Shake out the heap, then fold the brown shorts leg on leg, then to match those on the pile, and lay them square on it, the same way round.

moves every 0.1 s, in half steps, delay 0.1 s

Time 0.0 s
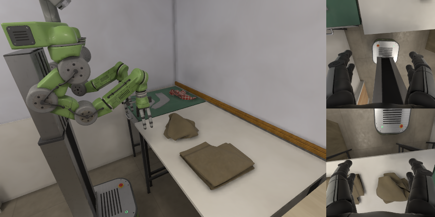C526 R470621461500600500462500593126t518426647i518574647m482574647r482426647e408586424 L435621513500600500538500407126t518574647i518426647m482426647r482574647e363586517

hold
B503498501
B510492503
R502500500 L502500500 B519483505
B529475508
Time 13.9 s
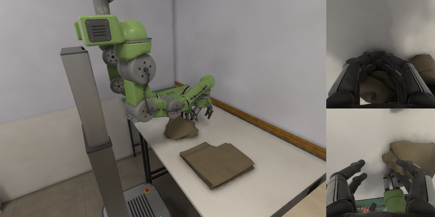C526 R559641497495599513404499470070t518457647i518543646m482543646r482457646e505591438 L539667526503600502545500410000t518505647i518489647m482481646r482509647e462606507

Lt500496500i500505500m500505500r500493499
Li500506499m500505500
Li500507499m500505500r500495500
L498504498i500508499m500505500
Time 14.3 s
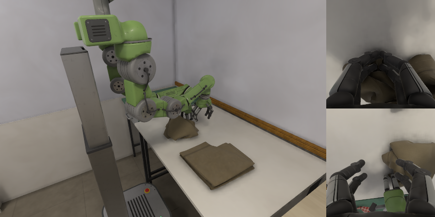C526 R559641497495599513404499470070t518457647i518543646m482543646r482457646e505591438 L539667526503600502545500410000t518503648i518490648m482484647r482504647e462606507

Li500508499m500502500
Lt500494497i500508496m500505498r500495497
L498504498t500485492i500520489m500517492r500483490
Lt500476486i500532480m500530485r500471481
Lt500471481i500540472m500538478r500464473
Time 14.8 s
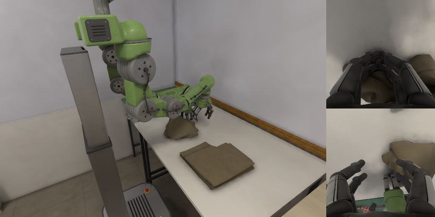C526 R559641497495599513404499470070t518457647i518543646m482543646r482457646e505591438 L539667526503600502544500410000t518503648i518492648m482485646r482501646e462606507

Li500540472
Lm500537478
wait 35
L500496500
L504490501
L509486505
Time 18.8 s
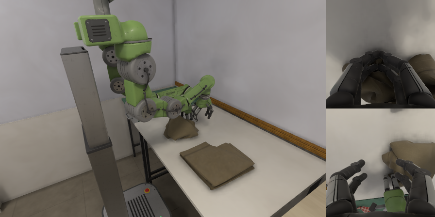C526 R559641497495599513404499470070t518457647i518543646m482543646r482457646e505591438 L539667526503600502544500410000t518502647i518493648m482486646r482500646e462605507

L511482507
L511478507
L513474506
L515472508
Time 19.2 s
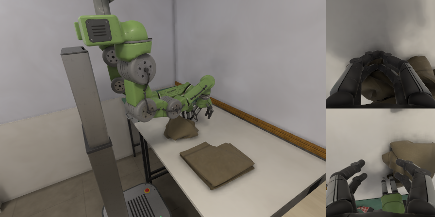C526 R559641497495599513404499471070t518457647i518543646m482543646r482457646e505591438 L541663527503600502545500410000t518502647i518493648m482486646r482500646e464604508

L513472508
L507482505
hold
hold
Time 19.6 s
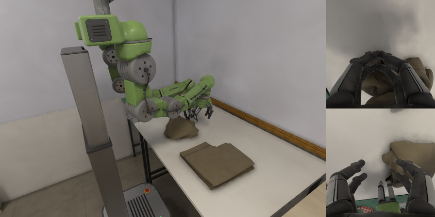C526 R559641497495599513404499470070t518457647i518543646m482543646r482457646e505591438 L544658529503600502545500410000t518502647i518493648m482486646r482500646e468602509

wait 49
Ri500501500m500501500r500499500
R499496494t500494500i500506500m500506500r500494500 L498490498500498498500
R500494488500502500500t500490500i500510500m500510500r500490500 L496480499499494496500
R500492484 L496474499499490496500
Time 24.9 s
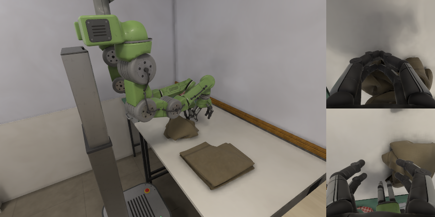C526 R559641497495599513404499470073t518455647i518544646m482544646r482456646e505591438 L544658529504600502545500411000t518502647i518493648m482486646r482500646e467602509

R500490482502502498500 L496474499501490496500
R501490480502502498500 L496470501501490496500
R501490478502504500500 L496466501501488496500
R499490480502504500500 L496464501501488496500
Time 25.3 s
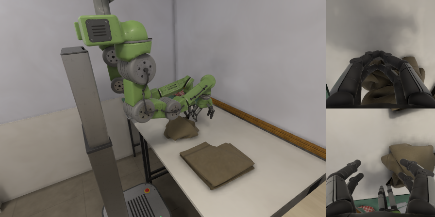C526 R560639493496599514404500472089t518447647i518552646m482552646r482448646e504592435 L544652529507600502552498414000t518502647i518493648m482486646r482500646e465601508

R499490478 L496462501499486496500
R501488476502504498500 L496458501499486494500
R501486476 L496456501501486494500
R499486476502504500500 L496452499501484494500
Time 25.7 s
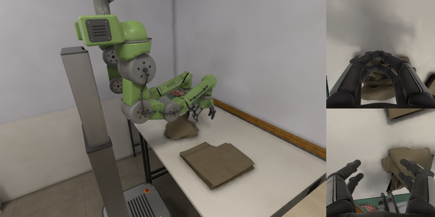C526 R560637488497599516403501475089t518447647i518552646m482552646r482448646e502592432 L543644529511599504560496420000t518502647i518493648m482486646r482500646e464600508

R499486476502504500500 L494452499501482494500
R497486474502504498500 L496448501501482494500
R497484474502504498500 L496444502501482494500
R495486476502506500500 L496442502501482494500
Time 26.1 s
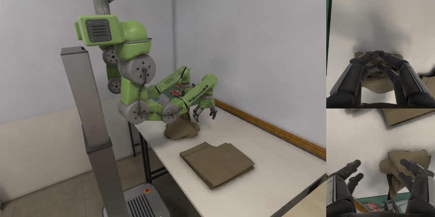C526 R561634483499598518402503478089t518447647i518552646m482552646r482448646e500592429 L543633530516599506570494429000t518502647i518493648m482486646r482500646e463598508

R495486478502506500500 L496440501501480492500
R493484481504504498500 L496438501501480492500
R492482483504504498500 L496436501501480490500
R490482483502506500500 L496434501500480486500
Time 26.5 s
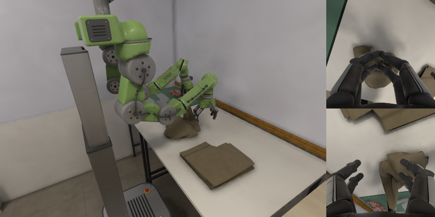C526 R560631479500598520402504482089t518447647i518552646m482552646r482448646e497592426 L543622530520597510578490438000t518502647i518493648m482486646r482500646e463595507

R488484483502506500500 L496432502500480482500
R488482483504504498500 L497430504501480478500
R486482484504504498500 L496426502501480478500
R486482484504504498500 L496426502499480478500
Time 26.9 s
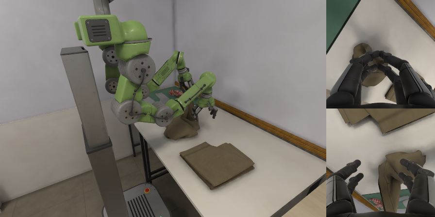C526 R558627475503597523401506486089t518447647i518552646m482552646r482448646e494592423 L543605531532594514585478452000t518502647i518493648m482486646r482500646e462592507

R486482484504504498500 L498426502499482478500e502484500
R484482484504504498500e491498493 L499424504501480478500e502480498
R484482486504504498500e484502488 L499424504501480478500
R484484488504506498500e484500488 L499426504499480478500
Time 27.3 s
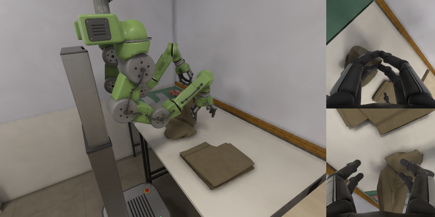C526 R556623472505597525401508489089t518447647i518552646m482552646r482448646e490592420 L543591532544588519586465463000t518502647i518493648m482486646r482500646e462589507

R485484490504506498500e485498490 L499424504499480476500
R485484490504504498500 L499426504501480478500
R487484492504504498500 L499426504501482478500
R489486495504504499500 L499428504497484478500
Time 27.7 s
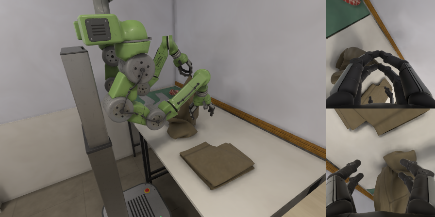C526 R552620469509596528401511493089t518447647i518552646m482552646r482448646e486593417 L543572533556578528583449478000t518502647i518493648m482486646r482500646e465586506

R487488496504502499500 L499430504495486478500
R489488495504502498500 L499434504495488478500
R489488495503504496500e496504497 L499434504495490478500e511478505
R490488497e496508499 L497436506493490481500e509476505
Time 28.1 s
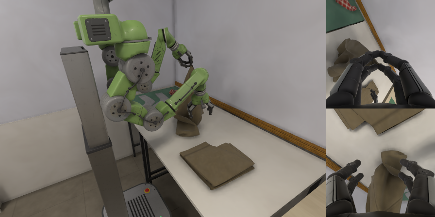C526 R550617468511594531401512496089t518447647i518552646m482552646r482448646e483593416 L544557535565569533575435489000t518502647i518493648m482486646r482500646e468582507

R490488497502502498500 L497438504493490481500
R490490497504502498500 L499442504495490480500
R492492497504502498500 L499444504495490480500
R494492497502502498500 L499448504496490482500m500534479r500468475
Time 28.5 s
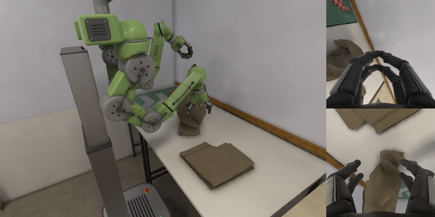C526 R548614468514593533401515499089t518447647i518552646m482552646r482448646e481594415 L544543536571560535565424497000t518502647i518493648m482489645r482497645e471577508

R494492499502502498500 L499450504496492484500
R494492499502502498500 L499452504496492484500t500496496i500513494m500507497r500497497
R494492499502502498500 L499456504496492484500t500498497i500510495m500504498r500500498
R494492499504502498500 L498458502496494486500t500496496i500512494m500507497r500497496
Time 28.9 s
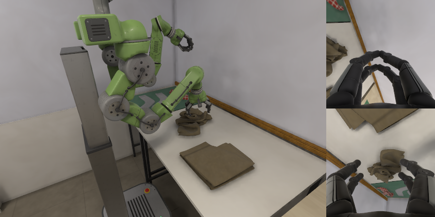C526 R548613467516593534401516500089t518447647i518552646m482552646r482448646e480595414 L545533537575554538557418503000t518502647i518492648m482488645r482498645e475573509

R494494499 L498462502496494486500t500494496i500512494r500495496
R494496499502502500500 L498466502496494488500t500498498i500505498m500501500r500500499
R494494501 L498468502497494490500
R496496501502502498500 L498470502499494490500i500504498
